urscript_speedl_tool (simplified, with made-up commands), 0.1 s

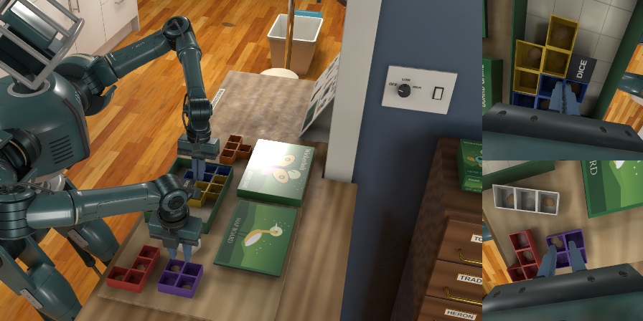R -128 914 896, 4 99 13, 97 -1 -25, 24. L -110 952 1245, -3 99 -13, -97 1 25, 4. Base. Camera 992, 1 58 81, 100 -1 0

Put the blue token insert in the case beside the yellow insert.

right: speedl(in_tool([0.000, 0.000, 0.000, 0.00, 0.00, 0.00]), a=5)
right: rq_move(199)
left: speedl(in_tool([0.000, 0.000, 0.004, 0.00, 0.00, 0.00]), a=5)
left: rq_move(222)
set_base([0.000, 0.000, 0.00])
